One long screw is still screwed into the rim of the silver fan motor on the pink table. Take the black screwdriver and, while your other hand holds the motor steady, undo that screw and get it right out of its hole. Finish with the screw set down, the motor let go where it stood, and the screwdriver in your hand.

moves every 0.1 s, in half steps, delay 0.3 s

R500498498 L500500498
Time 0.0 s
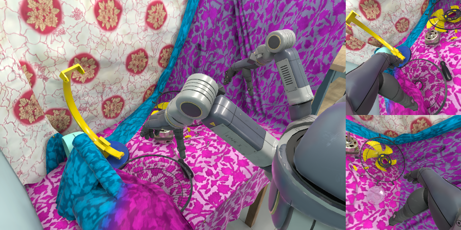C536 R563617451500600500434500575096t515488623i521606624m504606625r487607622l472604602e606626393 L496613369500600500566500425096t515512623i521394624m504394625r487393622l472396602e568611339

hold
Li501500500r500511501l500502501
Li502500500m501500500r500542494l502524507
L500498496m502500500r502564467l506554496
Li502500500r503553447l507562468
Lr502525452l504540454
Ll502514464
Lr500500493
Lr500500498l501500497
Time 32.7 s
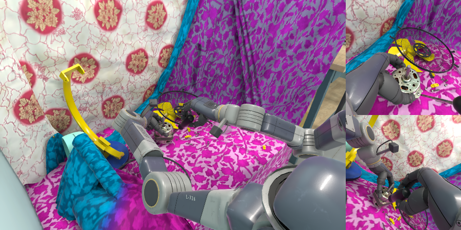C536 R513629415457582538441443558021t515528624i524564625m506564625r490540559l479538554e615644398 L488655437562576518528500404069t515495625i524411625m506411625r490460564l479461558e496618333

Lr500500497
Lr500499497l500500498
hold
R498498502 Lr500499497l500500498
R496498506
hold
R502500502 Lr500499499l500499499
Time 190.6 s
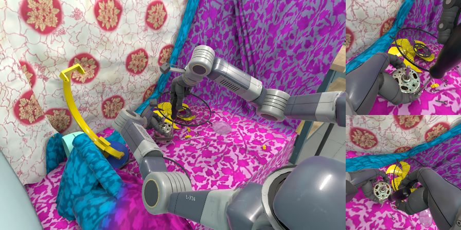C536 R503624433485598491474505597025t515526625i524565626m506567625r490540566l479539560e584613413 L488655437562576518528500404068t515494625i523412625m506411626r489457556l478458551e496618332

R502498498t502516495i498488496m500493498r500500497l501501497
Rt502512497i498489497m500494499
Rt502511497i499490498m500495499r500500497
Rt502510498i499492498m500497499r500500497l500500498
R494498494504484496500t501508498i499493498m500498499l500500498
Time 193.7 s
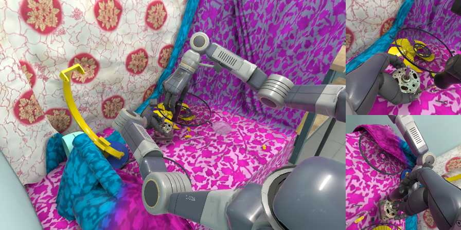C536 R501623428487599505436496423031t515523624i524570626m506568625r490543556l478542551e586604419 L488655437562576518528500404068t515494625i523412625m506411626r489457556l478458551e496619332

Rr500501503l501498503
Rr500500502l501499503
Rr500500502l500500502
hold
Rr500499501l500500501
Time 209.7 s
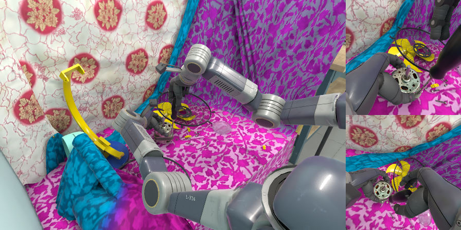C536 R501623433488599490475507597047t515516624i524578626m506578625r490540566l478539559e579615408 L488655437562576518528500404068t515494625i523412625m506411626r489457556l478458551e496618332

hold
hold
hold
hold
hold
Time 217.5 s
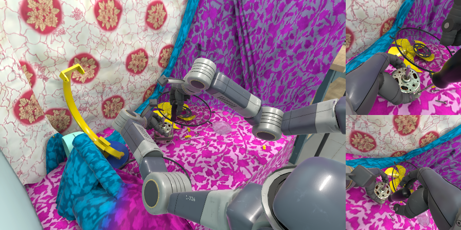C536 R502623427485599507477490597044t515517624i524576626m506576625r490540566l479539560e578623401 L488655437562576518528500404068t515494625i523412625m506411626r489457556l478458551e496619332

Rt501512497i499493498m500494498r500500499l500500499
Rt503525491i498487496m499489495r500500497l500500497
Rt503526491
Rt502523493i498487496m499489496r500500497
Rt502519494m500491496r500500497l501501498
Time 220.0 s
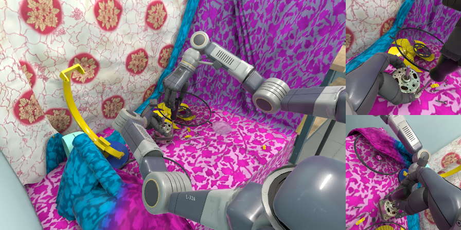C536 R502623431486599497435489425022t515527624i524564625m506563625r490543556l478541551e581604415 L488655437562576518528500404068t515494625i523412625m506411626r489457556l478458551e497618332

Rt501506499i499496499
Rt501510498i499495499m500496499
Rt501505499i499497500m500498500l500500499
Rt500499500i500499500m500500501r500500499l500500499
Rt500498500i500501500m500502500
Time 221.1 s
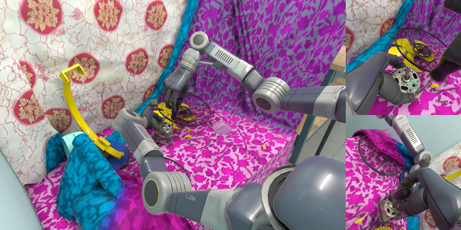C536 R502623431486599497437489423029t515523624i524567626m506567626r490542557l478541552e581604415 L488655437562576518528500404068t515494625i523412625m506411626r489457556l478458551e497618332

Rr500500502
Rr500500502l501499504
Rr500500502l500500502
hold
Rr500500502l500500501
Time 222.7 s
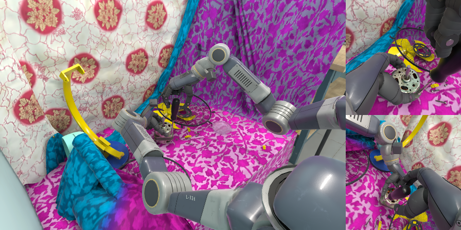C536 R503623431486599497402487515047t514516624i524578625m506578625r490540566l479539560e591624410 L488655437562576518528500404068t515494625i523412625m506411626r489457556l478458551e496618332

R500498498486600497500
R500498498488582497500
R500498498492554498500
R502498498496524498500
hold
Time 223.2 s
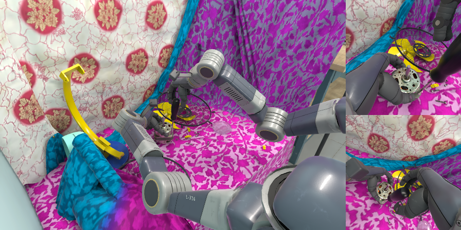C536 R503623431484599497460496592047t514516624i524578625m506578625r490540566l479539560e582625402 L488655437562576518528500404068t515494625i523412625m506411626r489457556l478458551e497618333

hold
hold
R498500496500500498500
R496498494502500496500
hold
hold
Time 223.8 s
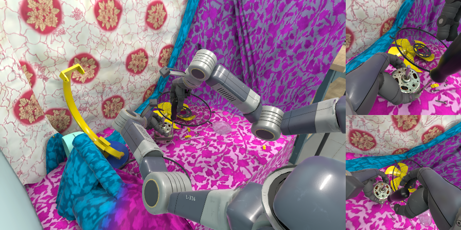C536 R503623431484599497477499597047t514516624i524578625m506578625r490540566l479539560e578622400 L488655437562576518528500404068t515494625i523412625m506411626r489457556l478458551e497618333

hold
Rt501508500i500492500m500492500
Rt501512500i500489500m500488500
Ri500489500m500488500
Rt500503499i499499500m500498499
Rt501514496i499493498m500493497r500500498l500501498
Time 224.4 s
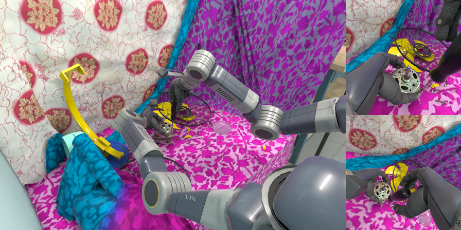C536 R502623430486599498477499597044t515517624i524576625m506576625r490540566l479539560e577622400 L488655437562576518528500404068t515494625i523412625m506411626r489457556l478458551e497618333

Rt502528490i498487496m500487494r500500497l501500497
Rt504536484i498481494m499482492
Rt504534485r500500497l501501497
Ri497483494m499482492r500500497l501500497
Rt502526490i497486496m500485494
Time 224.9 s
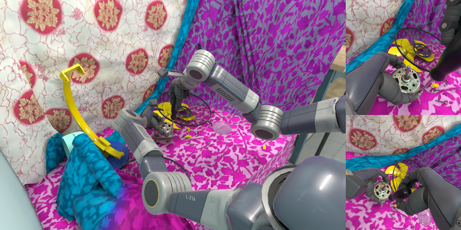C536 R502623430486599498477499597021t516530623i524566624m506566624r490540564l479539558e577622400 L488655437562576518528500404068t515494625i523412625m506411626r489457556l478458551e497618333

Rt501518494i498490497m501489496r500500497l500500498
Rt501516495i499491498m501490497l500500498
Rt501514496i499493498m501491497r500501497l500500498
R496498498502486496500t501512497i499494499m500492498l500501498
R484498497507458488500t501511497i499495499m500493498
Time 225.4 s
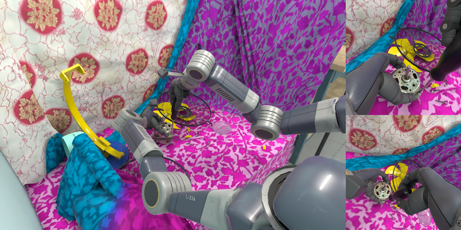C536 R502623430486599498477499597020t515531623i523565625m505566624r491540560l479539554e577622400 L488655437562576518528500404068t515494625i523412625m506411626r489457556l478458551e497618333

R478498495509430484500r499501499e515488525
R480500495509406484500t501512497r499501499l500501499
R486500497507392488500t501514496i499494498m500492497
R492502498502388494500t501517495i499493498m500491497r500501499l500501499
R498502498500390498500i499492498
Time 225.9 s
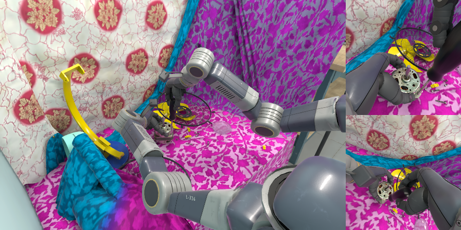C536 R499623430494600499449498586021t516529624i524565625m506565625r490541557l479541552e578620403 L488655437562576518528500404068t515494625i523412625m506411626r489457556l478458551e497618333

R504502500498390502500t501518494m500491496r500502499
R508502504496392506500
R512502509495400512500
R513502511493408514500
R515502511493422514500
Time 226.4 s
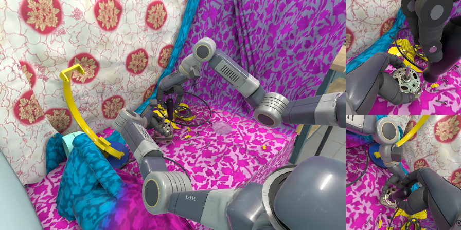C536 R497623430501600500400501499021t516530624i524565625m506565625r490542556l478542551e582615410 L488655437562576518528500404068t515494625i523412625m506411626r489457556l478458551e497618333

R513502511493438514500
R510502505497462510500
R506502498500486504500
hold
hold
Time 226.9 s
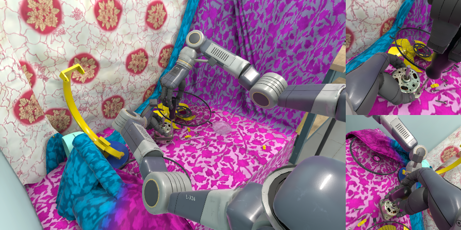C536 R500623433492599491432488428020t516530623i524565625m506566625r490543556l478542551e576597414 L488655437562576518528500404068t515494625i523412625m506411626r489457556l478458551e497618332

Rt501514496i498493498m499492497
Rt500505499i499498499m500497499
Rt500499500i500501500m500501500
Rt500498500i501502500m501502500
Rt500497500i500503500m500503500
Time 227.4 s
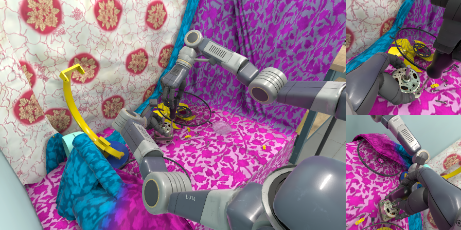C536 R500623433490599490437486424021t516530623i524565625m506566625r490543556l478542551e576595414 L488655437562576518528500404068t515494625i523412625m506411626r489457556l478458551e497618332

Rt500496500i500504500m500504500
Rt500489500i500510500m500510500r500499502l500499501
Rr500498506l500498505
Ri500507500r500498504l500498504
Rr500498507l501499506
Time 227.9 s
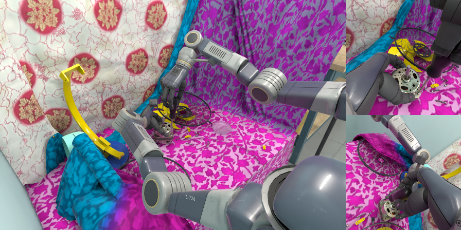C536 R500623433490599490437486424029t515525624i524569625m506570625r490543556l478542551e576595414 L488655437562576518528500404068t515494625i523412625m506411626r489457556l478458551e496618332

Rt499499501
Rr500499505l501500504
Rr500500502l500500502
hold
hold
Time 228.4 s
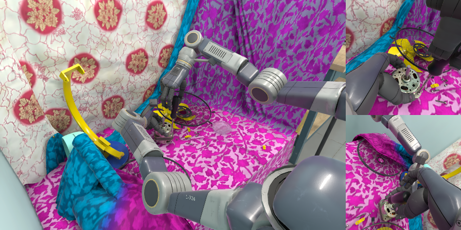C536 R500623433490599490437486424047t515516624i524578625m507578625r490540564l479540558e576595414 L488655437562576518528500404068t515494625i523412625m506411626r489457556l478458551e497618332

R504498500498526498500
R506498502494556496500
R508498500492576494500
R504498498490588491500
R500498496488598491500
R500498496489604489500
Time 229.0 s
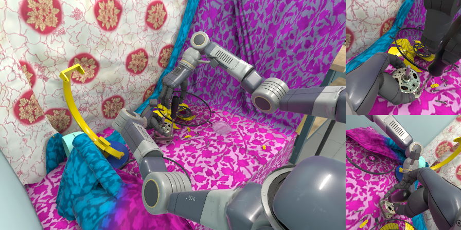C536 R501623434490599491418487445047t515516625i524578625m507578625r490540566l478539559e580604414 L488655437562576518528500404068t515494625i523412625m506411626r489457556l478458551e496619332

R500498496487608489500
R500498496487610489500
R500498498489610489500
R500498498489610489500e459482484
R500498498489598489500
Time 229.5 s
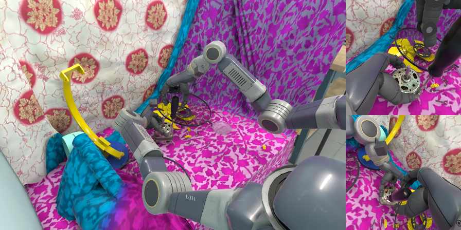C536 R501623434490599489408495539047t515516625i524578625m507578625r490540566l478539559e587622409 L488655437562576518528500404068t515494625i523412625m506411626r489457556l478458551e496618332

R502498498490580491500
R502498498494552494500
R502498498498522496500
hold
hold
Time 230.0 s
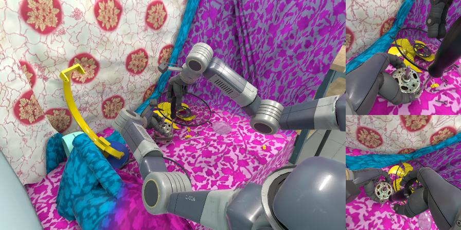C536 R501623434488599489472508596047t515516625i524578625m507578625r490540566l478539559e577619404 L488655437562576518528500404068t515494625i523412625m506411626r489457556l478458551e496619333

Rt500505500i499496501m500496501
Rt500512500i499489501m500489501
Rt500512499i500488500m500489500
Rt500502499i500498499m500499499
Rt501512497i499494498m499494498r500500499l501500499
Rt502524493i498489497m499489496r500500497l501500498
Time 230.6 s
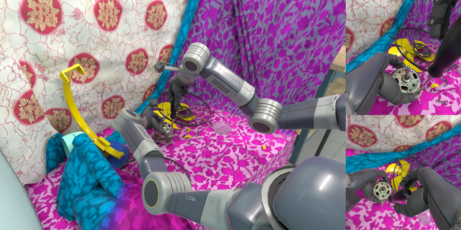C536 R501623434489599489477508597039t515520625i524574626m507574626r490540566l478539559e575617403 L488655437562576518528500404068t515494625i523412625m506411626r489457556l478458551e496619332

Rt504536485i498481494m499481493l501500497
Rt504534484i498482494m500482492r500500497
Rt504532485r500500497l500500498
Rt503528487i498485495m500483493r500500497l500500498
Rt503525489i498487496m499484494r500500497l500500498
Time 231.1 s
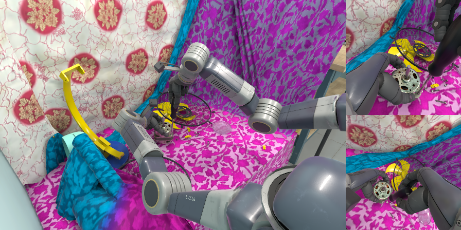C536 R501623434489599489477508597019t515532623i523565624m506567625r490540563l479540557e575617403 L488655437562576518528500404068t515494625i523412625m506411626r489457556l478458551e496619332

Rt502522492i498489497m499487496r500500497l500501498
Rt502519493i498491497m499488496l500501498
R500498496502494500500t501515495i499492498m500490497r500501498l500501498
R493498490508470496500t501513496i499494498m500491497l500501498
R487498483516440493500t501512497r500501499
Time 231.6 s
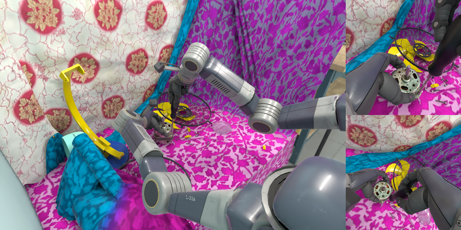C536 R501623434489599489477508597018t516533623i524564625m506567625r490540559l479540554e575617403 L488655437562576518528500404068t515494625i523412625m506411626r489457556l478458551e496619332

R485498481516414493500t501512497i499495499r499501499l500501499
R485498483514398493500m500492497
R491500487510392495500t501513496r499501499
R496500494506390498500t500513496r500502499
R504500496502390502500
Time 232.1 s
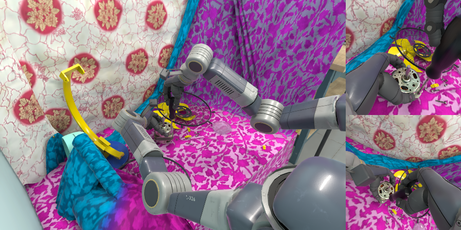C536 R498623431497600495439502579020t516531624i524564624m506567625r490541557l478541551e578619405 L488655437562576518528500404068t515494625i523412625m506411626r489457556l478458551e496619333

R508500498502390504500
R516502497503390510500t500512497i499496499m500493498
R522502495505394514500
R524502495509410515500
R520502495509432513500
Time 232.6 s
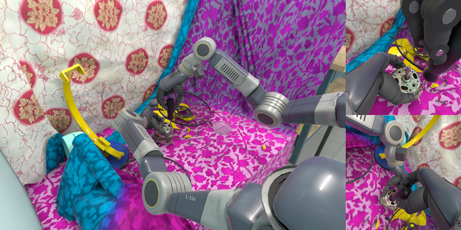C536 R498623430500600502401500487019t516531624i524564625m506567625r490543556l478542551e582614411 L488655437562576518528500404068t515494625i523412625m506411626r489457556l478458551e496619332

R512502497504464508500t500511497
Rt500510497
hold
Ri499497499m499493498
Rt500507498i500498499m500495498
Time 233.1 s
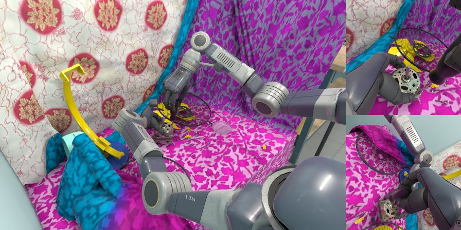C536 R502623429486599503435493425020t515531624i524564625m507567625r490543556l478542551e581608414 L488655437562576518528500404068t515494625i523412625m506411626r489457556l478458551e496619332

Rt500502500i500499500m500499500
Rt500499500i500501500m501501500
R502500498t500498500i500502500m500502500
Rt500497500i500504500m500503500
Rt500495500i500505500m500504500
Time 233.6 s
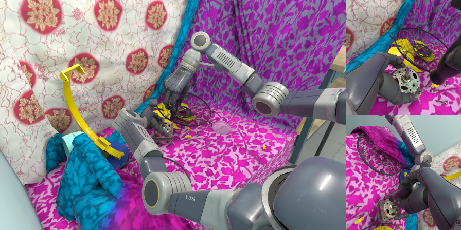C536 R502623429486599502435493424020t515531624i524565625m506567625r490543556l478542551e581608414 L488655437562576518528500404068t515494625i523412625m506411626r489457556l478458551e496619332

Rt500488500i500510500m500510500r500500503l500500503
Rt500489500m500507500r500499504l501498505
Ri500506500r500498507l501497505
Rl501498504
Ri500501500r500500503l500500503
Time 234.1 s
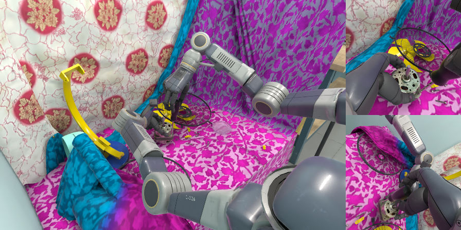C536 R502623429486599502435493424033t515524624i524571625m507573625r490543556l478542551e581608414 L488655437562576518528500404068t515494625i523412625m506411626r489457556l478458551e496619332

Rr500500502l500500502
Rr500500502l500500502
hold
hold
R504498498498526500500r500499501
R506498496494556502500e534552496
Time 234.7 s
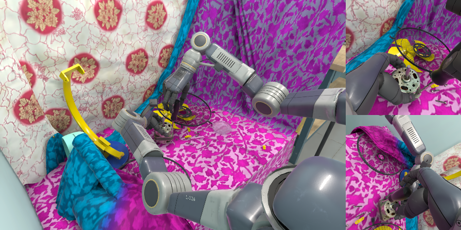C536 R502623429486599502435493425046t515516624i524577625m506578625r490541565l478539559e581608414 L488655437562576518528500404068t515494625i523412625m506411626r489457556l478458551e496619332

R506500496490582503500
R504500498486598503500
R502498498484606505500
R500498498484608505500
R500498496484606505500
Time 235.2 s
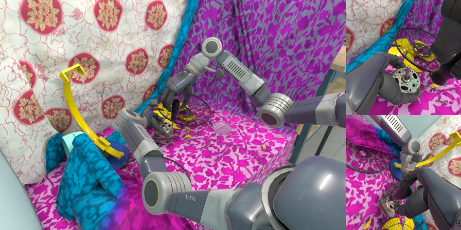C536 R503623429486599503407489464046t515516624i524577625m506578625r490540566l478539559e587618412 L488655437562576518528500404068t515494625i523412625m506411626r489457556l478458551e496619332

R500498496484606503500
R500498496484608503500
R500498498484604503500
R500498498488590503500
R500500498490570501500
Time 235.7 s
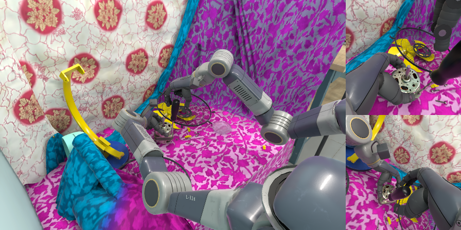C536 R503623429485599502423487562046t515516624i524577625m506578625r490540566l478539559e588629403 L488655437562576518528500404068t515494625i523412625m506411626r489457556l478458551e496618333

R500500496494538500500
R502498498
hold
hold
R498500500500500498500
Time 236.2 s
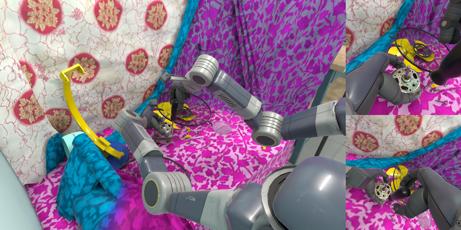C536 R502623428484599503474493596046t515516624i524577625m506578625r490540566l478539559e577626397 L488655437562576518528500404068t515494625i523412625m506411626r489457556l478458551e497618333

R496498500498500496500
hold
hold
hold
Rt500508500i500493500m500491500
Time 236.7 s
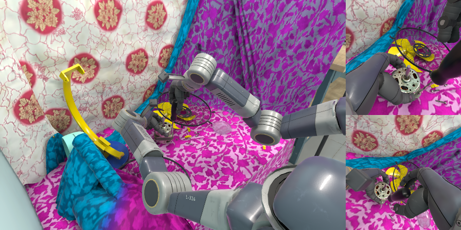C536 R502623429486599502474494596046t515516624i524577625m506578625r490540566l478539559e576624397 L488655437562576518528500404068t515494625i523412625m506411626r489457556l478458551e497619333

Rt500512500i500489500m500488500
Ri500489500m500488500
Rt500503499i500499500m500498499
Rt501515496i499493498m499493497r500500498l500500499
Rt503528490i498487496m499486494r500500497l501500497
Rt504536484i498481494m499481492
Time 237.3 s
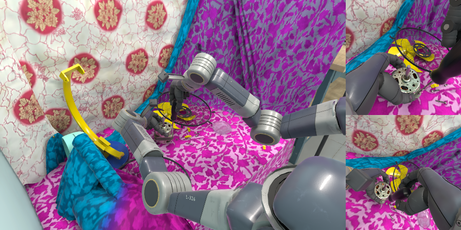C536 R502623429486599502474494596025t515527624i524567625m506566626r490540566l478539559e576624397 L488655437562576518528500404068t515494625i523412625m506411626r489457556l478458551e497619333

Rt504533485i498484495r500500497
Rt503532486m500481492r500500497l501500498
Rt502528488i498487496m500482493l500500498
Rt502524491i498489497m500485495r500500497l500500498
Rt501520493i498491498m499488496l500500498
Rt501517495i498493498m499489496r500501497l500501498
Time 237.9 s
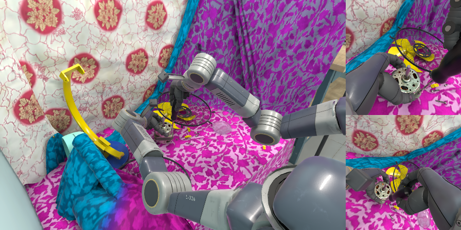C536 R502623429486599502474494596018t516532623i524564624m506566625r490540562l479539556e576624397 L488655437562576518528500404068t515494625i523412625m506411626r489457556l478458551e496619332

R496500500502486496500t500512497i499495499m499491497l500501498
R486500501503460488500t500510497i499497499m500493497
R480500503503432482500t500509497r499501498l500501498
R480500503503408482500t500508498i499498500
R486500501503394488500t500511497i499497499m500492497l500501499
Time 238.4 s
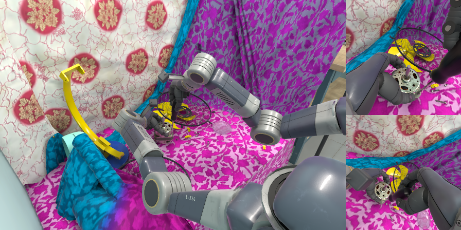C536 R501623429487599502470494595020t516530624i524564625m506565625r490541558l479540553e576624397 L488655437562576518528500404068t515494625i523412625m506411626r489457556l478458551e497618333

R492500502500392494500t500516496i499494499m500491497r500502499
R498502502500392498500t500517495i499494498
R504502500500390502500m500490496
R510502503500390506500t500515495
R518502505497392512500
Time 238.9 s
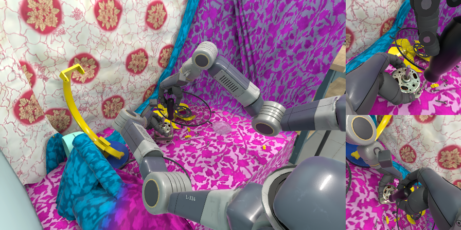C536 R497623430500600500408500539020t516530624i523564625m506565625r490542556l478541551e579620405 L488655437562576518528500404068t515494625i523412625m506411626r489457556l478458551e496618333

R522502505497402516500t500514496i499495499m500491497
R522502507499418518500
R516502505499446514500
R508502500500476506500
hold
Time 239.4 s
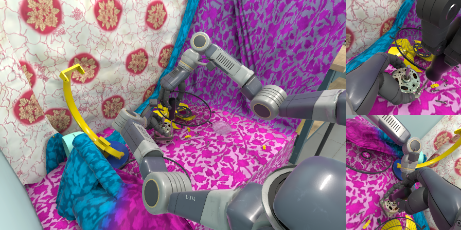C536 R500623431493600497418493443020t515530624i523564625m506565625r490543556l478542551e579608412 L488655437562576518528500404068t515494625i523412625m506411626r489457556l478458551e496619332

Rt500513496
Ri499496499
Rt500506498i500498499m500496498
Rt500501500i500499500m500499500
Rt500499500i500502500m500502500
Rt500497500i500503500m500503500
Rt500497500i500504500m500504500
Rt500492500i500508500m500508500r500499502l500499501
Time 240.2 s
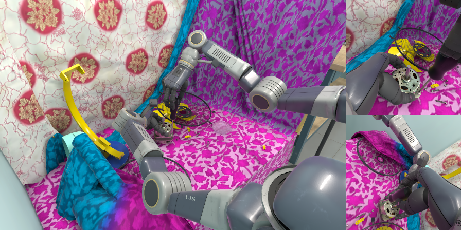C536 R501623432488599495436488424022t515529624i524565625m507566625r490543556l478542551e577602413 L488655437562576518528500404068t515494625i523412625m506411626r489457556l478458551e496619332

Rt500490500i500510500m500509500r500496503l501497503
Rr500499505l501498505
Rt500494500r500499504
Rr500500507
Rr500499505l500501503
